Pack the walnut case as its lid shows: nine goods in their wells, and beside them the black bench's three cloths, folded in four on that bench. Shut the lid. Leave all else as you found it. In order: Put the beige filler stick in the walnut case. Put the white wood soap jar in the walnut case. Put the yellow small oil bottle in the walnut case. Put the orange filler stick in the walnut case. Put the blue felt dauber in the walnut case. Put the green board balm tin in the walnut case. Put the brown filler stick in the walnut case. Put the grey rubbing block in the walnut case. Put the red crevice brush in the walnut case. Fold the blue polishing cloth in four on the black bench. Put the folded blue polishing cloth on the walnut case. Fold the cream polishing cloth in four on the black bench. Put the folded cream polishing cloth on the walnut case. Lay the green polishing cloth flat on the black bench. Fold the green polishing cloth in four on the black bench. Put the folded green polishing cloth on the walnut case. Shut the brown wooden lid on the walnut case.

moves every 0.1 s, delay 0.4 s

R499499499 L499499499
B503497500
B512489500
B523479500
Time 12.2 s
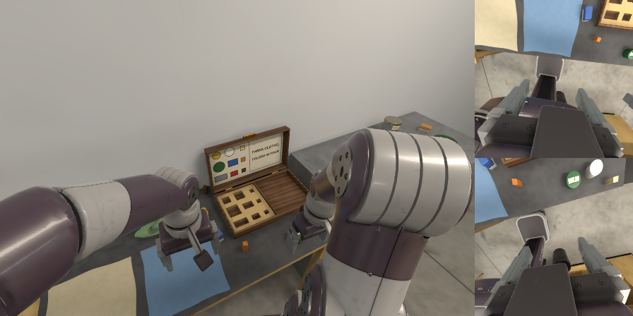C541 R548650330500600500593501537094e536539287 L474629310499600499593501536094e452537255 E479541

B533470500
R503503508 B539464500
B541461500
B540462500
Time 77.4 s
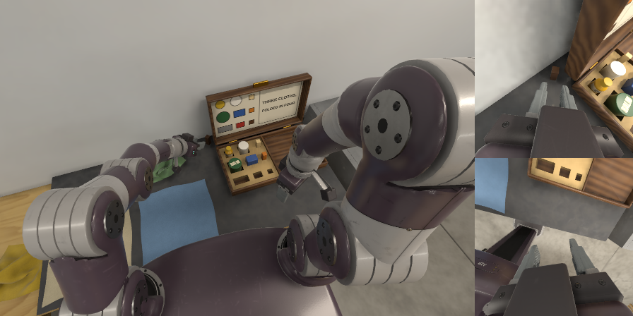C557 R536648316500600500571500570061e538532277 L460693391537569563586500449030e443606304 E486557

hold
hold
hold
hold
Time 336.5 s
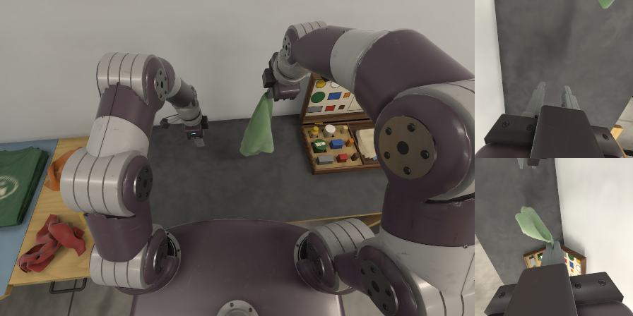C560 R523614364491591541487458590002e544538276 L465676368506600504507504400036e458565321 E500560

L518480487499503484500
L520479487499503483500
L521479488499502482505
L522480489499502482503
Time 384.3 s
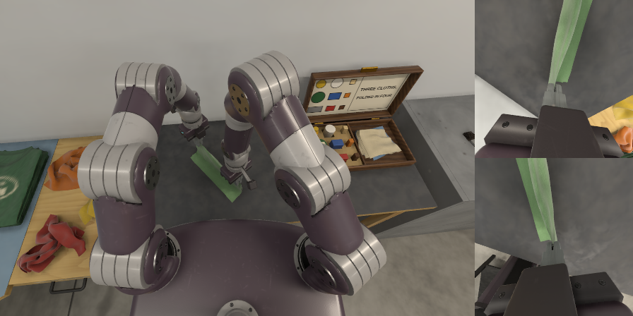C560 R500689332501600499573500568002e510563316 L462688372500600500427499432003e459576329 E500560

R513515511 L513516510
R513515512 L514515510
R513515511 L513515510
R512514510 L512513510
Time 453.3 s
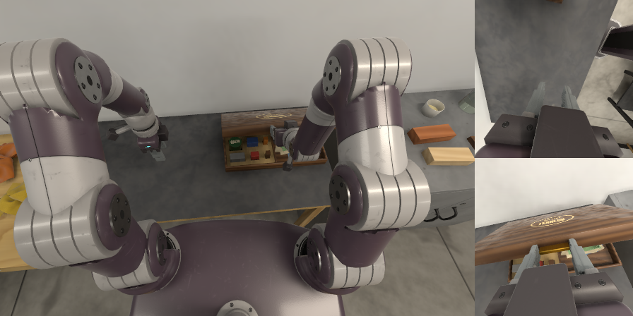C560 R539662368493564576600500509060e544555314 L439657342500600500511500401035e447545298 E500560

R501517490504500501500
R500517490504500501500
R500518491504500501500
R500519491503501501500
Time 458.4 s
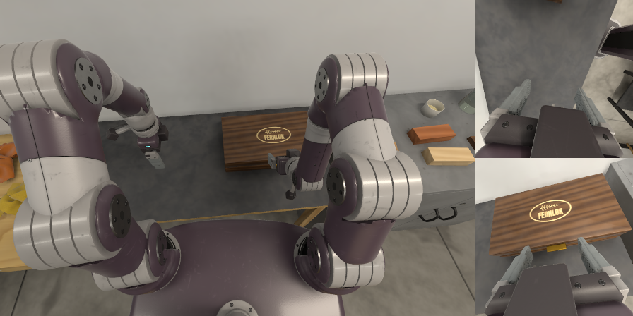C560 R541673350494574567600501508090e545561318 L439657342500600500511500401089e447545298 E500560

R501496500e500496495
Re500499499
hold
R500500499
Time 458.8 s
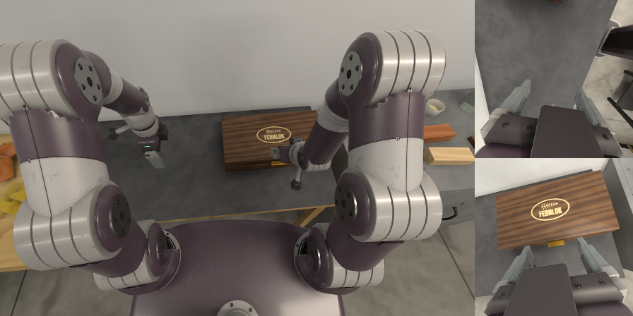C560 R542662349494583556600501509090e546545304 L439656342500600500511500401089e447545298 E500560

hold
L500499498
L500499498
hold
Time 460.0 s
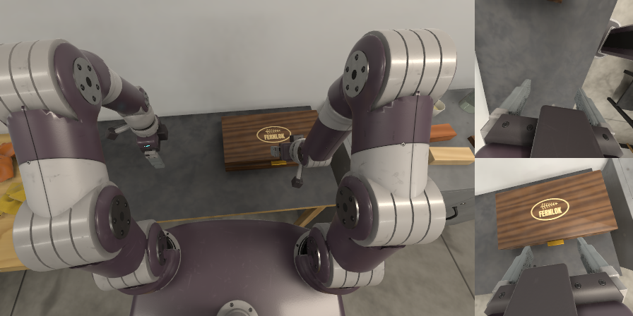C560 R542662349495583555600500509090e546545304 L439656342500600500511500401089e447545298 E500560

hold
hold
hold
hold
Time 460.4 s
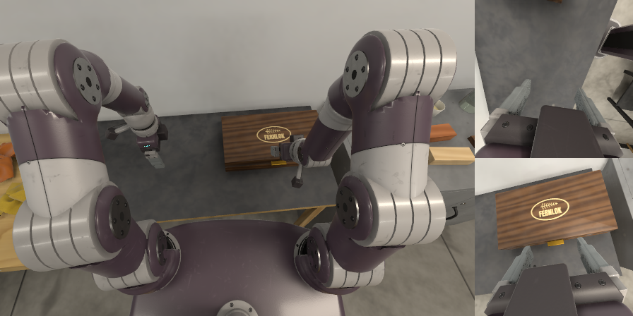C560 R542662349495583555600500509090e546545304 L439656342500600500511500401089e447545298 E500560

done
